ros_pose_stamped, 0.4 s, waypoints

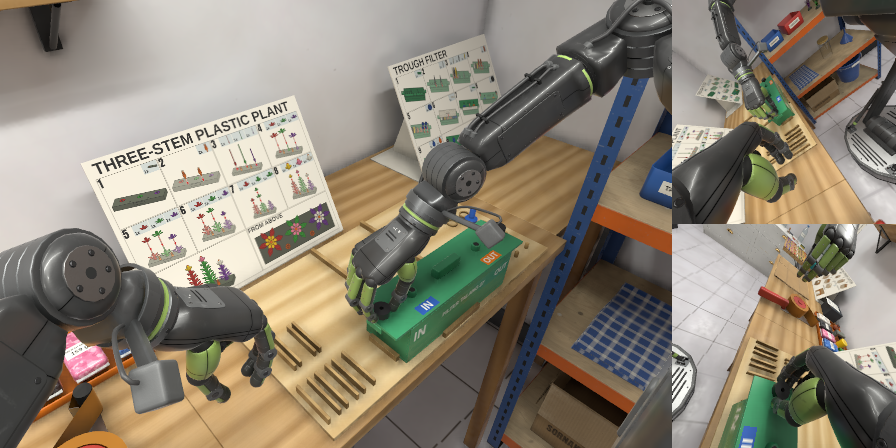R 411 -67 112, 1 -1 -100, 27 96 -1, 20, tips 16 30 124, 21 65 125, 4 64 125, -13 60 122, -28 62 110. L 388 184 201, -1 0 -100, -1 100 0, 20, tips 15 -30 124, 24 -64 126, 6 -65 126, -10 -40 66, -21 -39 60. Base. Camera 110 300 614, 59 -54 -60, -67 -74 0
right_pose: {position: {x: 0.4106, y: -0.0668, z: 0.1118}, orientation: {x: 0.137, y: 0.991, z: -0.005, w: 0.004}}
right_gripper: {position: 0.0202}
right_thumb: {thumb_x: 0.0157, thumb_y: 0.0295, thumb_z: 0.1242}
right_index: {index_x: 0.0208, index_y: 0.0653, index_z: 0.1255}
right_middle: {middle_x: 0.0036, middle_y: 0.0642, middle_z: 0.1249}
right_ring: {ring_x: -0.0130, ring_y: 0.0597, ring_z: 0.1220}
right_little: {little_x: -0.0277, little_y: 0.0621, little_z: 0.1096}
left_pose: {position: {x: 0.3885, y: 0.1837, z: 0.2013}, orientation: {x: 0.003, y: -1.000, z: 0.001, w: 0.003}}
left_gripper: {position: 0.0197}
left_thumb: {thumb_x: 0.0146, thumb_y: -0.0296, thumb_z: 0.1243}
left_index: {index_x: 0.0236, index_y: -0.0639, index_z: 0.1255}
left_middle: {middle_x: 0.0062, middle_y: -0.0646, middle_z: 0.1258}
left_ring: {ring_x: -0.0097, ring_y: -0.0403, ring_z: 0.0660}
left_little: {little_x: -0.0210, little_y: -0.0386, little_z: 0.0595}
base: {forward: 0.0000, left: 0.0000, turn_left: 0.000}

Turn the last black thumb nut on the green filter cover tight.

right_pose: {position: {x: 0.4090, y: -0.0648, z: 0.1116}, orientation: {x: 0.281, y: 0.960, z: -0.004, w: 0.000}}
right_gripper: {position: 0.0052}
right_thumb: {thumb_x: 0.0176, thumb_y: 0.0431, thumb_z: 0.1201}
right_index: {index_x: 0.0207, index_y: 0.0568, index_z: 0.1233}
right_middle: {middle_x: 0.0046, middle_y: 0.0622, middle_z: 0.1238}
right_ring: {ring_x: -0.0130, ring_y: 0.0596, ring_z: 0.1220}
left_pose: {position: {x: 0.3885, y: 0.1845, z: 0.2009}, orientation: {x: 0.003, y: -1.000, z: 0.001, w: 0.004}}
left_gripper: {position: 0.0195}
left_thumb: {thumb_x: 0.0147, thumb_y: -0.0295, thumb_z: 0.1243}
left_index: {index_x: 0.0236, index_y: -0.0631, index_z: 0.1256}
left_middle: {middle_x: 0.0061, middle_y: -0.0647, middle_z: 0.1257}
left_ring: {ring_x: -0.0098, ring_y: -0.0404, ring_z: 0.0659}
left_little: {little_x: -0.0207, little_y: -0.0386, little_z: 0.0595}
base: {forward: 0.0001, left: 0.0000, turn_left: 0.000}
